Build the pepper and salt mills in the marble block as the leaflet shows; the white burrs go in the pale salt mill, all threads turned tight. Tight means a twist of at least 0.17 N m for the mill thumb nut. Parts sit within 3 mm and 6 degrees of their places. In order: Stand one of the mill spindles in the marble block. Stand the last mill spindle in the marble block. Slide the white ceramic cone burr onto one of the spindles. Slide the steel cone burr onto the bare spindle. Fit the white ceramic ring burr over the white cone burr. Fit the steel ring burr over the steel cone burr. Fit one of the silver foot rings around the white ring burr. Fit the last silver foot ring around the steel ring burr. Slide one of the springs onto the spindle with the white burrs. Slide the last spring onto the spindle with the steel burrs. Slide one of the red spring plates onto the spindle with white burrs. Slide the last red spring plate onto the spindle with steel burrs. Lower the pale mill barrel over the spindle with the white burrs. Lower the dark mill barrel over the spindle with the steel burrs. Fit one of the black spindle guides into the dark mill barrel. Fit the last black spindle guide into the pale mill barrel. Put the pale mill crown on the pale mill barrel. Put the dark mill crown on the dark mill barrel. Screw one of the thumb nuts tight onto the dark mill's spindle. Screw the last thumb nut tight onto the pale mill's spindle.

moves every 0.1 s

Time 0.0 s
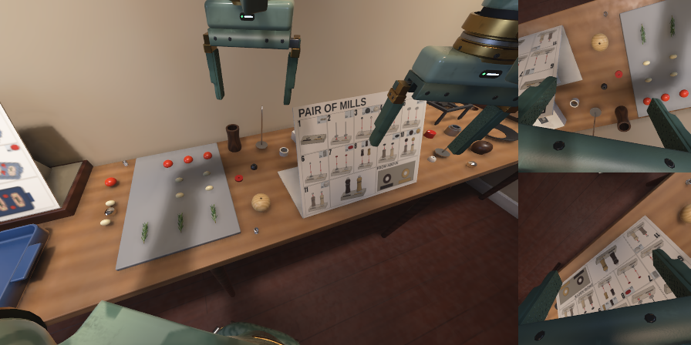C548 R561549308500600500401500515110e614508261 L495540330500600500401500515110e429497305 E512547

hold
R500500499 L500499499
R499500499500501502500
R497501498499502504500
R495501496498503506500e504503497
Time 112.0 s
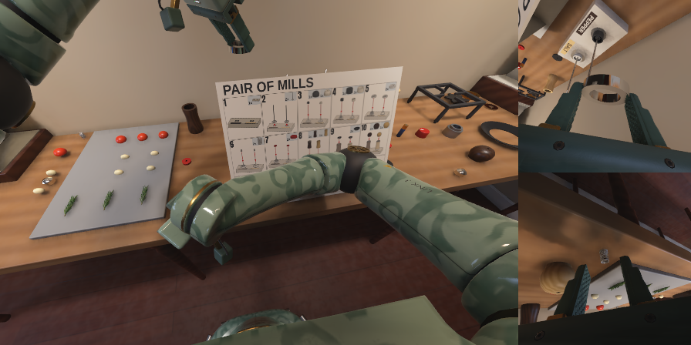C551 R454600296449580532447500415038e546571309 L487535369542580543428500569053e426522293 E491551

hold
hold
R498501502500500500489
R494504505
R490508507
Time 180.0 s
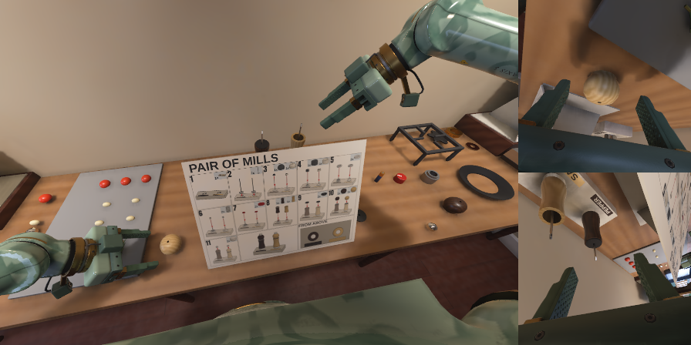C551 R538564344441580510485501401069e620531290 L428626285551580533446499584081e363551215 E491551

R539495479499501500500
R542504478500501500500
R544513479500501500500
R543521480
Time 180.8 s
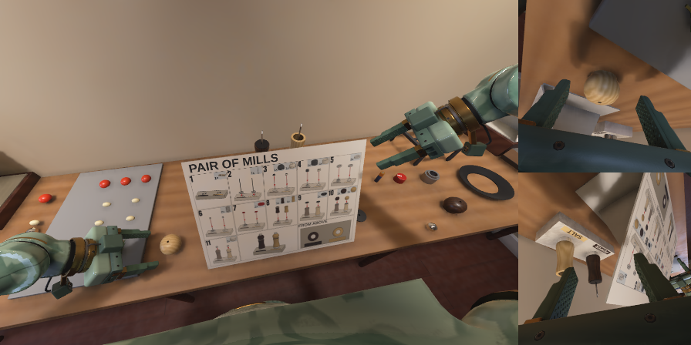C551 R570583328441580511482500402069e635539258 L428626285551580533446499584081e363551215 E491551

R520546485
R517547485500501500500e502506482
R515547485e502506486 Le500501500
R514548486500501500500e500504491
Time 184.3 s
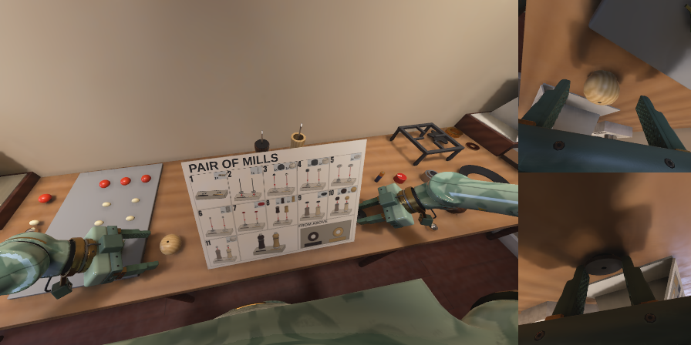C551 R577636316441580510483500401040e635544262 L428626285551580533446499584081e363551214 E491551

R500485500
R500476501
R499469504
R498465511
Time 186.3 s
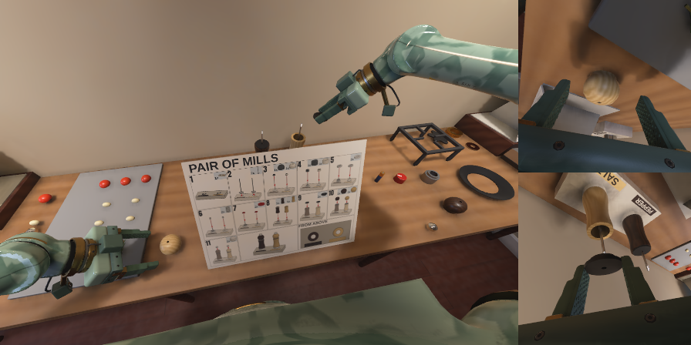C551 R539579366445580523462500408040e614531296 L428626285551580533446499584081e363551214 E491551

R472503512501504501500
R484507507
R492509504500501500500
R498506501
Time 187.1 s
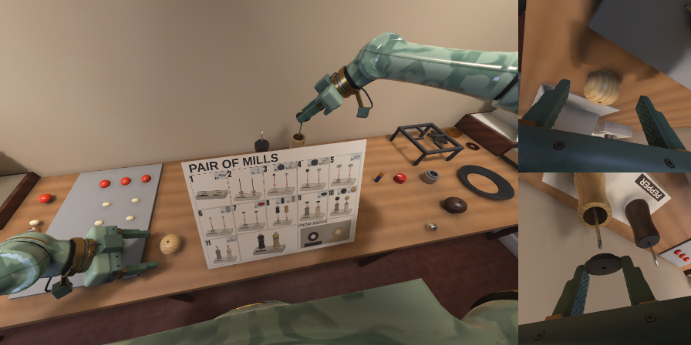C551 R530582370446580525458500409040e608532302 L428626285551580533446499584081e363551215 E491551

hold
R500503500
R500507500
R500509500
R501509500e500500500
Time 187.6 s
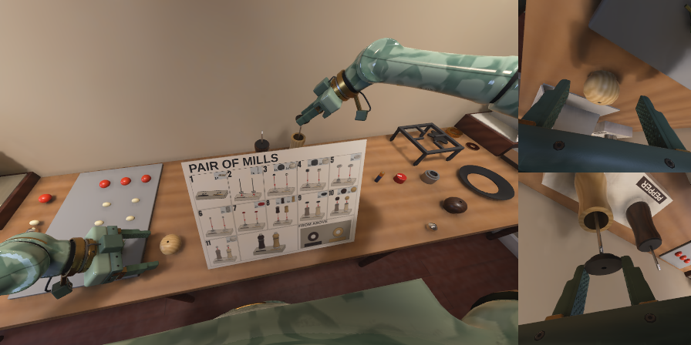C551 R530585370446580525458500409040e608533302 L428626285551580533446499584081e363551214 E491551

R501508500
R500505500
hold
hold
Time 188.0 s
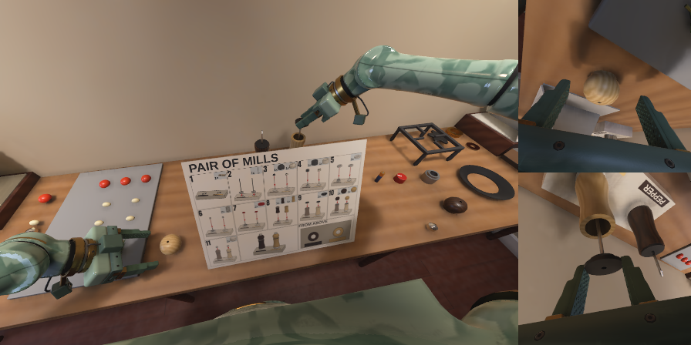C551 R530587370446580525458500409040e608533302 L428626285551580533446499584081e363551214 E491551

hold
R500505500 L503502502500500500489
R500513500 L507505504
R500523500 L511509506
R501528500 L514512508
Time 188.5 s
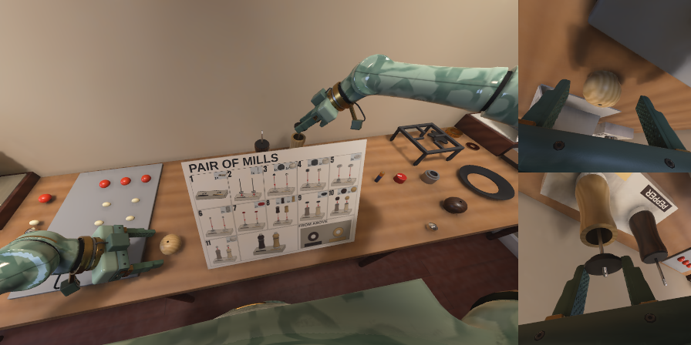C551 R530593370446580525458500409040e607536303 L431629287551580533446500584081e364556216 E491551

R501524500 L514512508
R500515500 L513511507
R500507499 L510509506
L507506504
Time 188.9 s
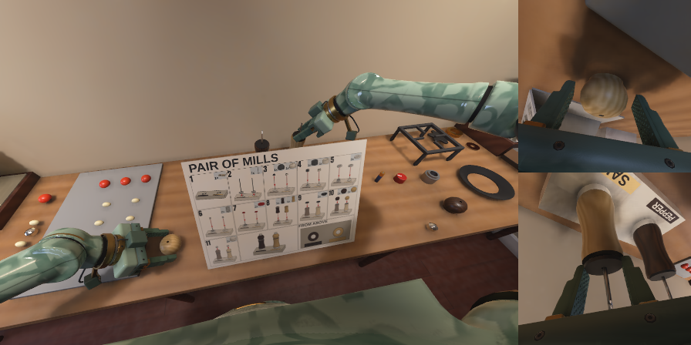C551 R530600370446580525458500409040e607539303 L437634290551580533446500584070e366565220 E491551

L503503502
hold
hold
L500499499500500500477
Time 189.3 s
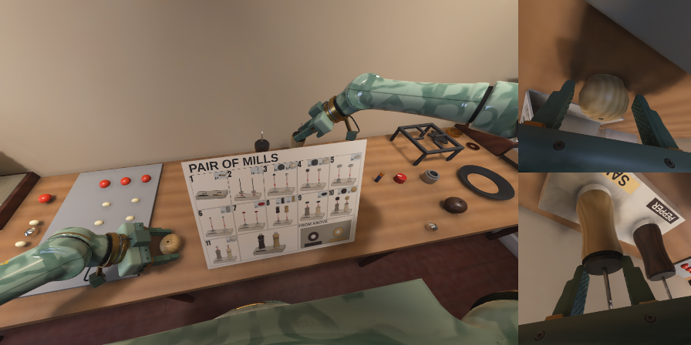C551 R530600370446580525458500409040e607539303 L437635291551580533446499584070e367567220 E491551

hold
L500500500
hold
hold
L500500500500500500504
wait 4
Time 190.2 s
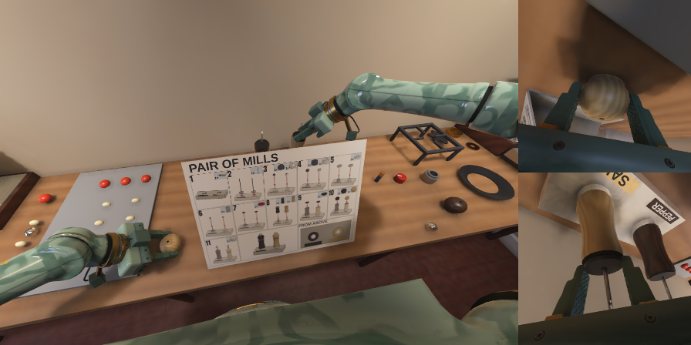C551 R530600370446580525458500409040e607539303 L437635291551580533446500584054e367567220 E491551

R500500500500500500520
hold
hold
hold
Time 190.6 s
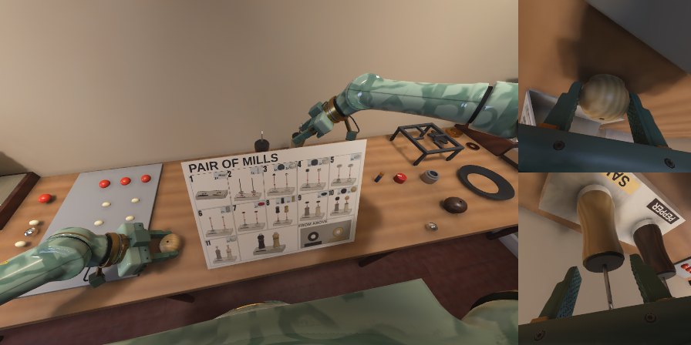C551 R530601370446580525458500409060e607539303 L437635291551580533446500584054e367566220 E491551

R503498498 L500496500
R508495496 L500490500
R515492493 L501483500
R520491491500501500500 L501477500
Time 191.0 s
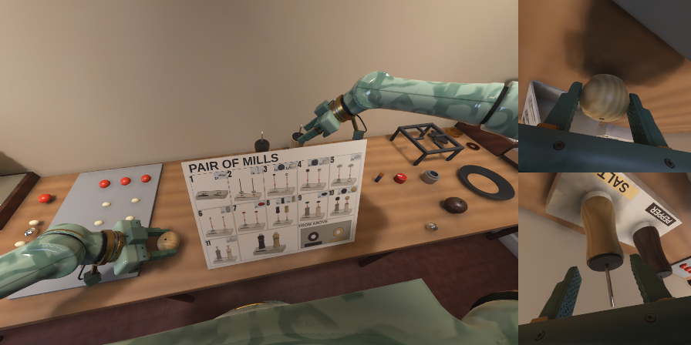C551 R535598368446580525458500409060e610539301 L438629291551580533446500584054e366564220 E491551

R524492492500504500521 L501475506
R526494496500507500500 L502478515
R529497500500511500500e515494484 L503479526
R533499502500515500500 L503476536500499500500
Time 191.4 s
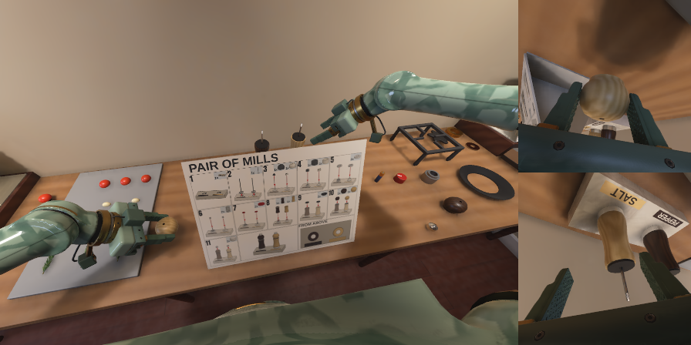C551 R547596367450580533446501416081e617537294 L438620300551580533446500584054e366564224 E491551

R537500502500517500500 L504473541e508510533
R537502499500518500500 L505472543
R535503496500518500500 L507471543500499500500
R533504493500519500500 L510471543500498500500
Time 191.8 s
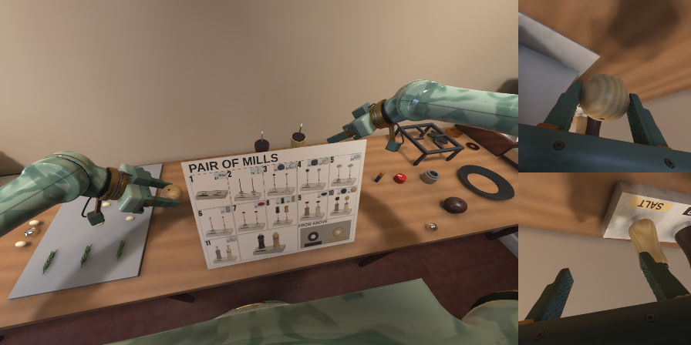C551 R563597366460580545425501434081e624537285 L440607319550580533444500583054e370568240 E491551

R531505491500519500500 L513471541
R530506488500518500500 L518471539501498500500
R530507486500518500500 L524472536
R529507485499518500500 L530473533
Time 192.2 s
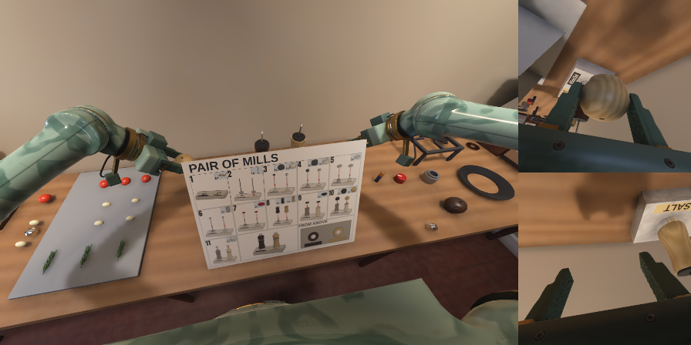C551 R576600361474580555410501457081e630539275 L449595336549580534443500582054e378568258 E491551

R528507485499518500500 L535474530501498500500
R528507485500518500500 L538476526
R528507484500519500500 L541477522500498500500
R527507484500519500500 L543479520500497500500
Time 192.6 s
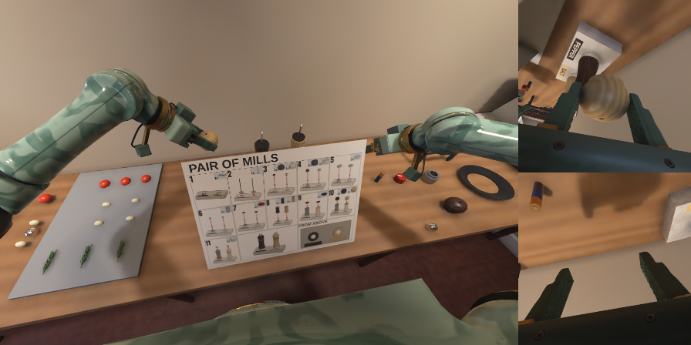C551 R588603355490580560401500484081e633541266 L466585347548580536441500580054e391564276 E491551

R527507484500519500500 L545480518
R527508484500518500500 L547482516501498500500
R526509484500518500500 L547484516501497500500
R526508484500518500500 L547486515
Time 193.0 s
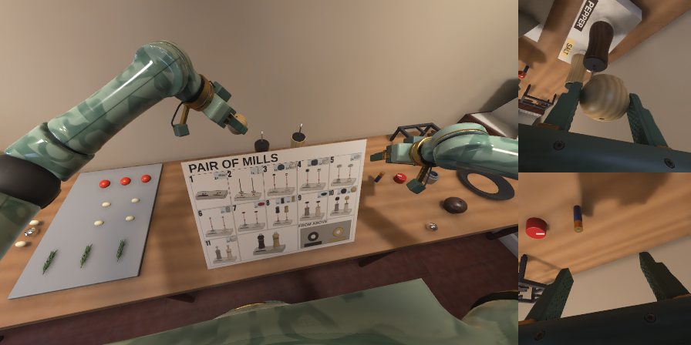C551 R600606348507579560401500511081e635542259 L486578355547580537438500578054e407558289 E491551

R525508485499518500500 L548488515501498500500
R525509485499519500500 L549492515501497500500
R525509485500519500500 L550496516501497499500
R525509484500518500500 L550499516501497499500
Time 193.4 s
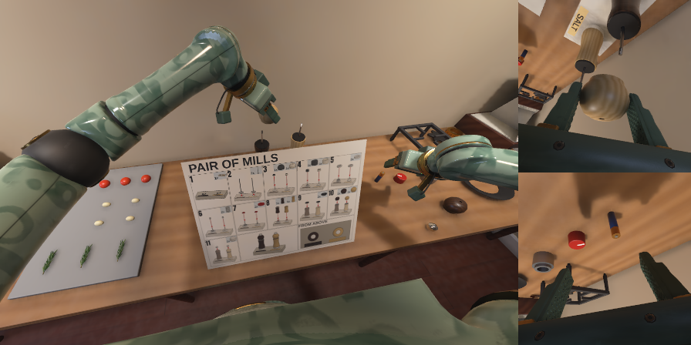C551 R611610342523580556408500539081e636542255 L508575362545580539435500576054e427552296 E491551

R525509484500518500500 L549501515
R524509484500519500500 L548504515501498500500
R524509484500519500500 L542505514501497499500
R525509485500518499500 L533505511
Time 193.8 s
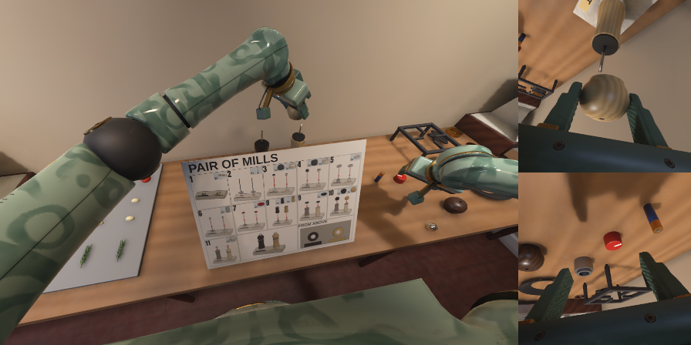C551 R622614335538580547422499563081e636542253 L527577369544580540433500574054e450548297 E491551

R524509485499518499500e499503498 L521505507
R523508484499518500500 L511508504501499500500
R523508485500519500500 L503508502
R524510485500519500500 L501504500
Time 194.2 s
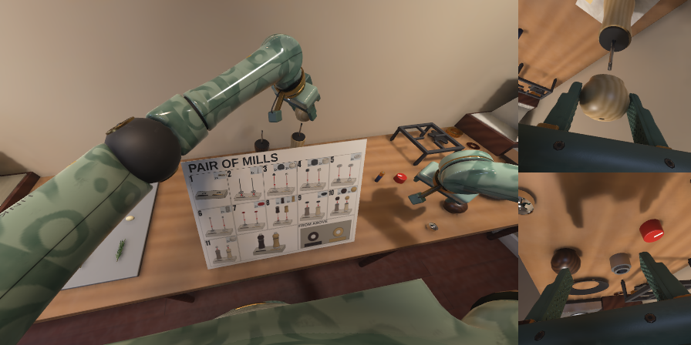C551 R633618329549580535443500582081e636543252 L531579371544580541432499573054e459547296 E491551

R524510485500518500500
R525510485500518500500
R524510486500518500500
R523510489500516500500
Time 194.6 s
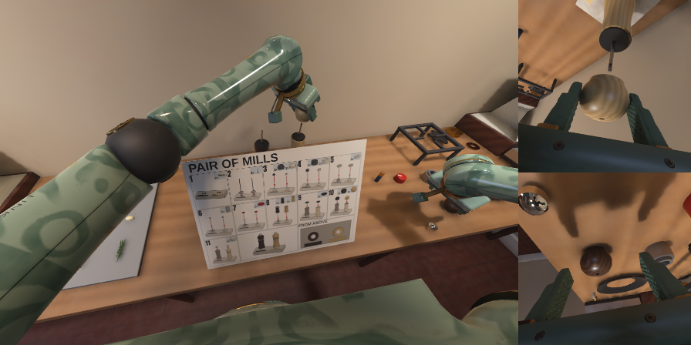C551 R644623323557580521467499594081e636543253 L532579371544580541432499573054e459547296 E491551

R519509491499513500500
R512506494500509500500
R506502497500505499500
R502500498
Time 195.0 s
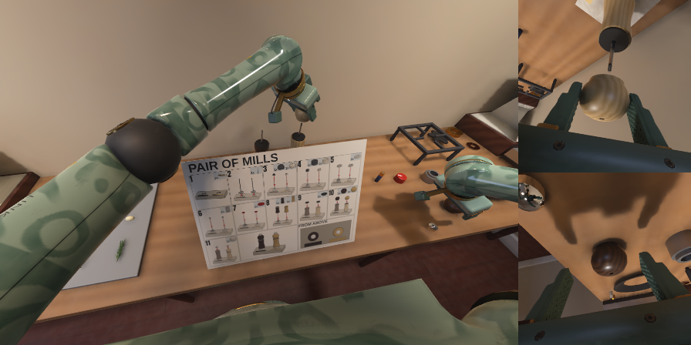C551 R649625321559579513478500598081e636543256 L531580371544580541432499573054e459547296 E491551

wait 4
L499499499
hold
hold
hold
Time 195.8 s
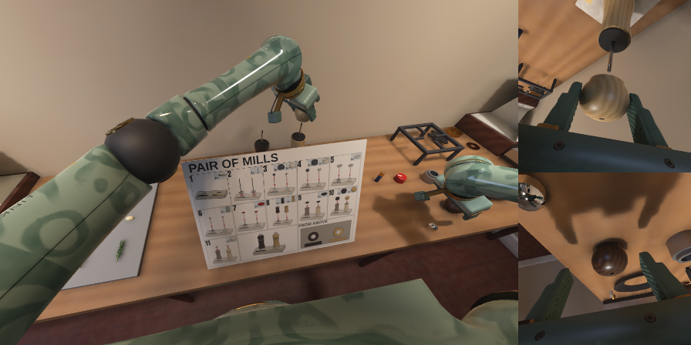C551 R649625321559579513478500598081e636543256 L531579370544580541432499573054e458547296 E491551

L500504500
L500508500
L499510500
L499510500
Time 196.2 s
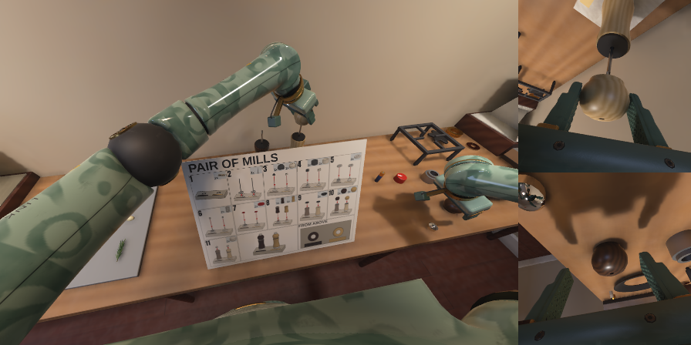C551 R649625321559579513478500598081e636543256 L531583371544580541432499573054e458549296 E491551

L500508500
L500505500
hold
hold
hold
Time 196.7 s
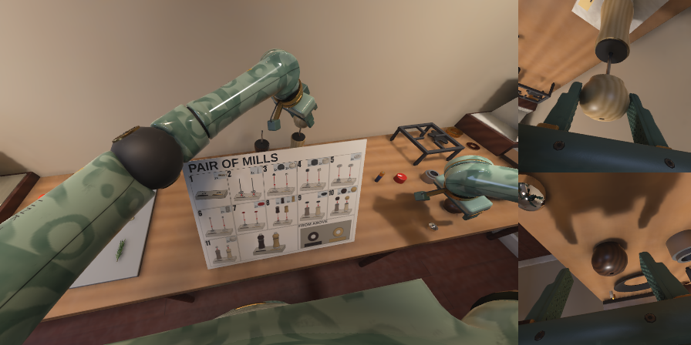C551 R649625321559579513478500598081e636543256 L531585371544580541432499573054e458550295 E491551

R503502501500500500489 L500505499
R507505503 L500512499
R512510505 L500520500
R516513506 L499525501
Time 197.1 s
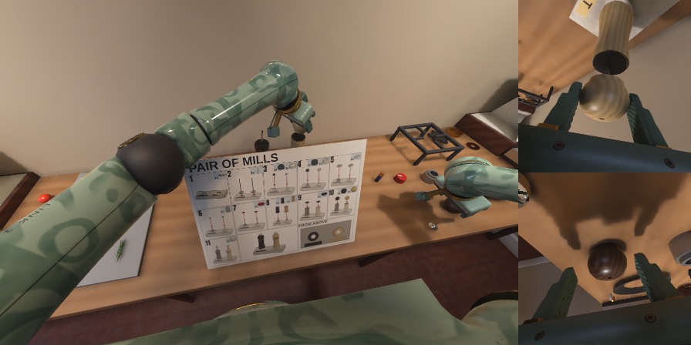C551 R653629323559580513478500598070e635543258 L531592371544580541432499573054e459553295 E491551

R516513505 L500521500
R513511503 L500513499
R511508502 L499506499
R508505502
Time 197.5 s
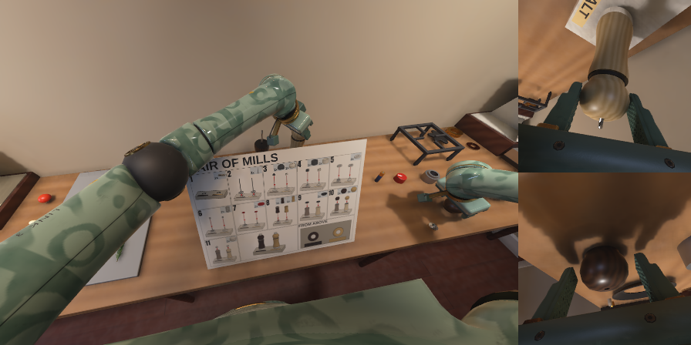C551 R658634324559580513478500598070e634544262 L531597371544580541432499574054e459556294 E491551

R504503500
hold
hold
R500499500500500500477
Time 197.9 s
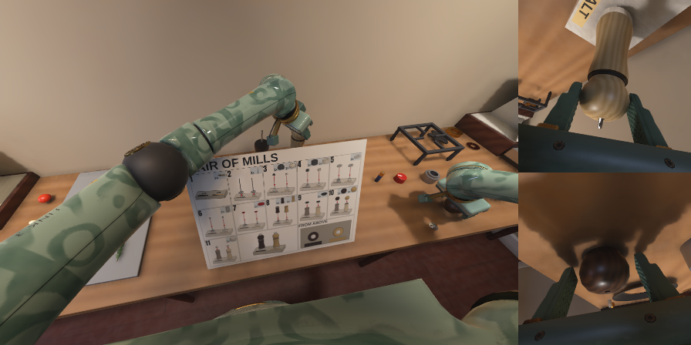C551 R659634324559580513478500598070e634544262 L531597371544580541432499574054e459556294 E491551

hold
hold
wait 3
L500500500500500500518
hold
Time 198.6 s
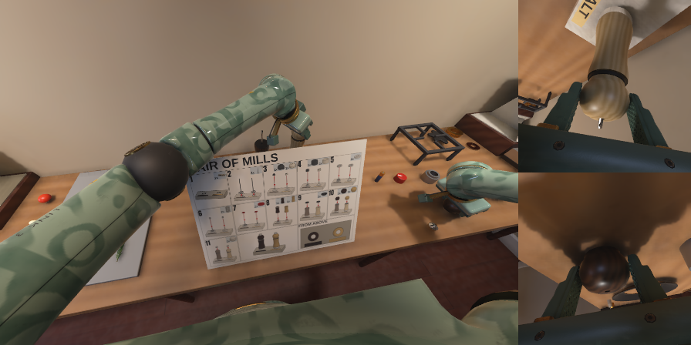C551 R659634324559580513478500598055e634544262 L531597371544580541432499574058e459556294 E491551

hold
L500499499
R499495499 L498496498
R499489499 L496491496
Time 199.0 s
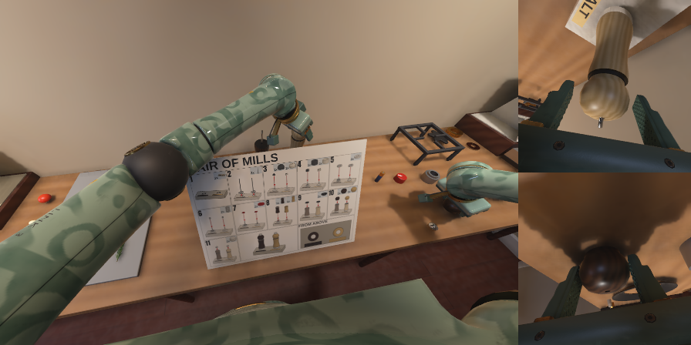C551 R659634324559580513478500598055e634544262 L531597371544580541432499573072e459556294 E491551

R498482499 L491484493
R497475498500499500500 L487478490
R492472496500496500500 L480479490499499500478
R484473493500492500500 L472485490498498501500
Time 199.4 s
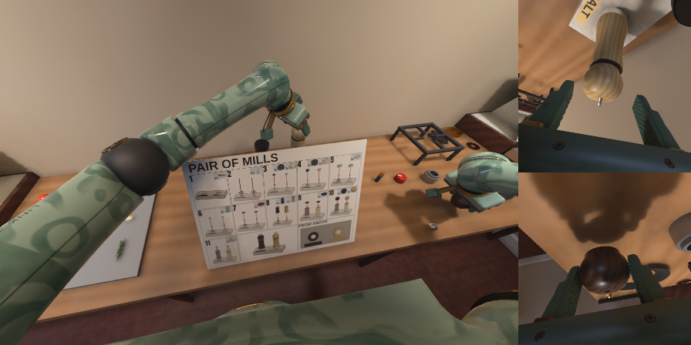C551 R657624324559580515475500597055e636543255 L526589367544580542432499573072e449556296 E491551

R476472491500487500500 L462489489497497502500e462497503
R470469489500484500500 L453491488497496503500
R467467488500482500500 L447491487497495504500
R467466490500481500500 L446492486496494503500
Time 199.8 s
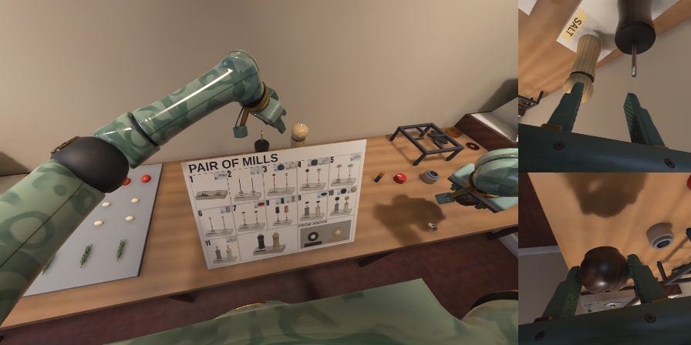C551 R645611319554580528454500589055e637541240 L507585362538583541427499569050e431555296 E491551

R468467493500481500500e498500469 L446495486496494503500
R468469496500481500500e497501476 L445498487495494504500
R470470499500481500500e497501481 L444500488495494504500
R471471502500481500500e498500485 L444502488495493503500
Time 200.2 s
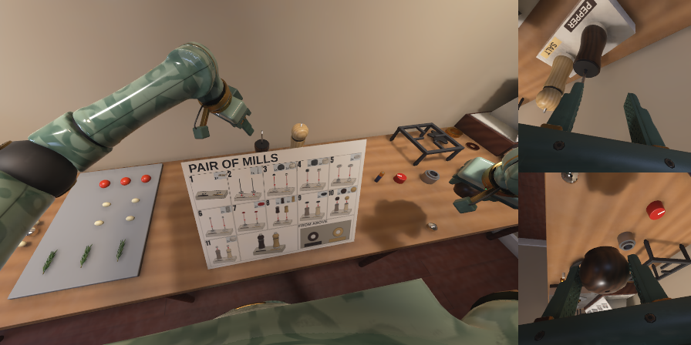C551 R633599317545579540433500575055e636541229 L486583357531586540422499562050e412554292 E491551

R472472504500481500500e498500491 L445505488495493503500
R472473507500481500500e500501494 L445508487495492503500
R473475509500481501500 L445511486495492503500
R473476511500481501500 L445512485496491503500
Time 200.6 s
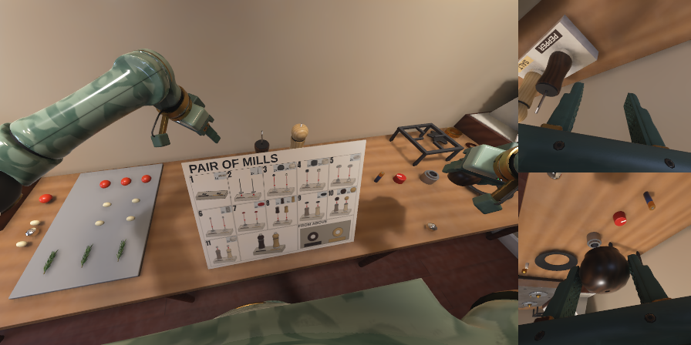C551 R621587319532580551415500553055e636542227 L462586351523590538415500553050e395554283 E491551

R472477511500481500500 L446514484495491503500
R472478511500481500500 L447515483495490502500
R470479512500481500500 L448515483495490502500
R468479511501481500500e502502516 L448515483495490502500
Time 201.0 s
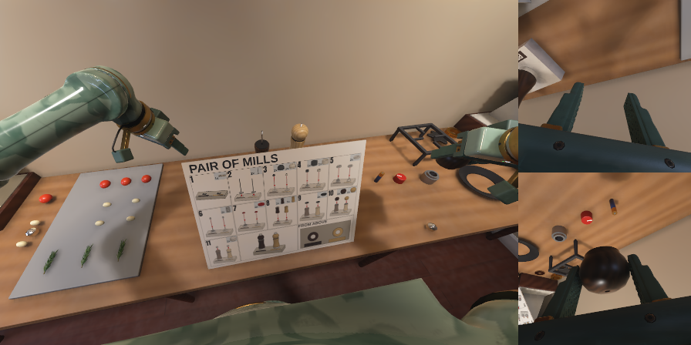C551 R607576325514580558403501523055e637541231 L437593343514593534408500539050e382555271 E491551

R466480510501481500500e502502518 L448516482495490502500
R464482508500481500500e502499520 L448515482495490502500
R461483507500481500500e501497525 L449515481495489502500
R458485507500481500500 L450516481495489501500
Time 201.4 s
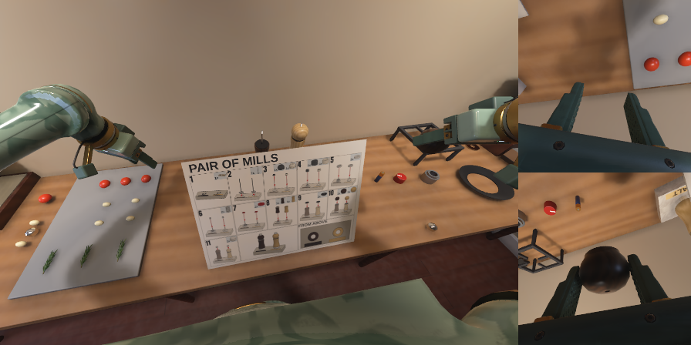C551 R591568328497580560400501494055e637540241 L414599334507595529403500524050e373554257 E491551

R456486506500481500500 L450515481495489501500
R454487504500481501500 L450515481495489501500
R452488504500481501500 L449516481494489501500
R450490504500481500500 L450515481495489501500
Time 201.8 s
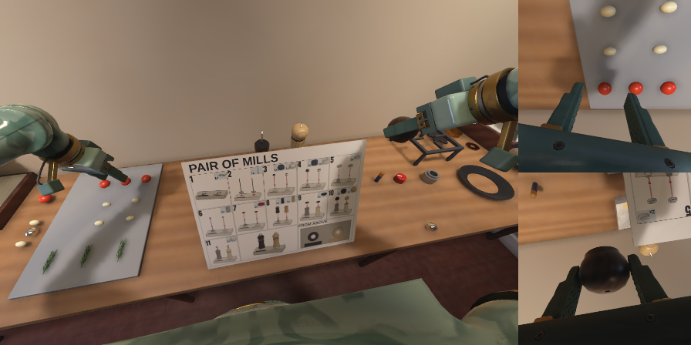C551 R571563330480580557406500466055e636538255 L393606326502597523400500508050e367553246 E491551

R449491505500481500500 L450515481495489501500
R449493506500481501500 L450515481495489500500
R449496508500481501500 L451515481495489500500
R451499511501481500500e480494543 L451514481495489500500
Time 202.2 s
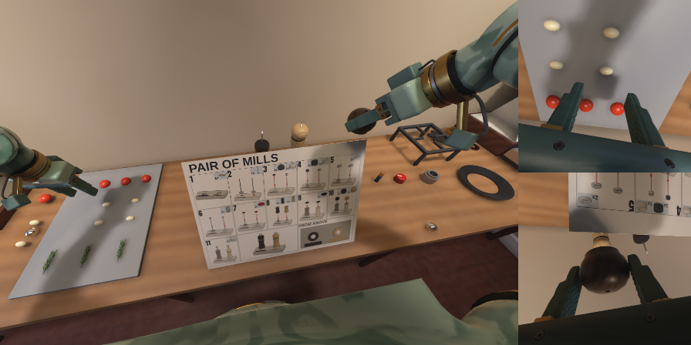C551 R548560333465580548420500441055e630535275 L371613317499599515400500491050e365552238 E491551

R453503514501481500500e477494540 L451515481495489500500
R455507517501482501500 L451515481496488499500
R458511519500482501500 L450514480496488499500
R461515520500481500500 L451514480495489499500
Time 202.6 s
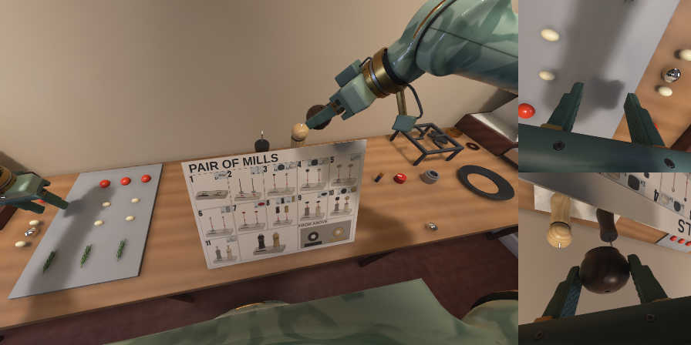C551 R528563340452580536440500420055e619534291 L349619308499600508403501474050e364552234 E491551

R463517522501481500500 L453514481495490499500
R464518524501482501500 L456513483496490500500
R465518526501482501500 L465510486497491500500
R466518527501482500500 L477507490498494500500
